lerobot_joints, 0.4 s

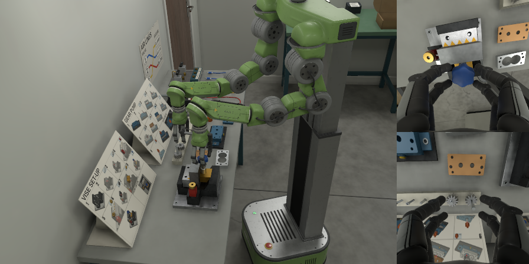R joints -15 2 57 45 132 132 77, 542 -75 136, 0 0 -100, 35 94 0, 64, tips 19 -40 147, 18 40 147, -18 40 147, -18 -40 147. L joints -3 -22 89 42 54 -140 115, 489 178 189, 0 0 -100, -52 -85 0, 43, tips 19 29 146, 18 -29 146, -18 -29 146, -18 29 146. Torso joints 830. Base. Camera 666 1356 1196, -11 -80 -59, -98 19 -7
{"right_j1.pos": -14.8, "right_j2.pos": 2.3, "right_j3.pos": 57.4, "right_j4.pos": 45.4, "right_j5.pos": 131.6, "right_j6.pos": 132.2, "right_j7.pos": 76.7, "right_grip.pos": 51, "right_thumb_x.pos": 18.5, "right_thumb_y.pos": -39.9, "right_thumb_z.pos": 146.9, "right_index_x.pos": 18.4, "right_index_y.pos": 40.0, "right_index_z.pos": 146.8, "right_middle_x.pos": -18.4, "right_middle_y.pos": 39.9, "right_middle_z.pos": 146.5, "right_ring_x.pos": -18.4, "right_ring_y.pos": -39.8, "right_ring_z.pos": 146.8, "left_j1.pos": -2.8, "left_j2.pos": -21.6, "left_j3.pos": 88.6, "left_j4.pos": 41.9, "left_j5.pos": 53.7, "left_j6.pos": -139.9, "left_j7.pos": 115.1, "left_grip.pos": 34, "left_thumb_x.pos": 18.8, "left_thumb_y.pos": 29.4, "left_thumb_z.pos": 145.9, "left_index_x.pos": 18.4, "left_index_y.pos": -29.3, "left_index_z.pos": 146.2, "left_middle_x.pos": -18.4, "left_middle_y.pos": -29.2, "left_middle_z.pos": 146.3, "left_ring_x.pos": -18.4, "left_ring_y.pos": 28.7, "left_ring_z.pos": 146.3, "t1.pos": 829.6, "forward.pos": 0.0, "left.pos": 0.0, "turn_left.pos": 0.0}

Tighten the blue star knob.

{"right_j1.pos": -14.8, "right_j2.pos": 1.9, "right_j3.pos": 59.4, "right_j4.pos": 43.8, "right_j5.pos": 131.7, "right_j6.pos": 132.0, "right_j7.pos": 76.8, "right_grip.pos": 51, "right_thumb_x.pos": 18.5, "right_thumb_y.pos": -40.1, "right_thumb_z.pos": 146.9, "right_index_x.pos": 18.4, "right_index_y.pos": 40.3, "right_index_z.pos": 146.8, "right_middle_x.pos": -18.4, "right_middle_y.pos": 40.8, "right_middle_z.pos": 146.8, "right_ring_x.pos": -18.4, "right_ring_y.pos": -40.3, "right_ring_z.pos": 147.0, "left_j1.pos": -2.9, "left_j2.pos": -20.1, "left_j3.pos": 85.4, "left_j4.pos": 45.4, "left_j5.pos": 56.6, "left_j6.pos": -143.8, "left_j7.pos": 99.5, "left_grip.pos": 12, "left_thumb_x.pos": 18.8, "left_thumb_y.pos": 18.6, "left_thumb_z.pos": 144.3, "left_index_x.pos": 18.4, "left_index_y.pos": -14.3, "left_index_z.pos": 143.0, "left_middle_x.pos": -18.4, "left_middle_y.pos": -14.0, "left_middle_z.pos": 143.0, "left_ring_x.pos": -18.4, "left_ring_y.pos": 13.1, "left_ring_z.pos": 143.2, "t1.pos": 825.6, "forward.pos": -0.1, "left.pos": -0.1, "turn_left.pos": 0.0}
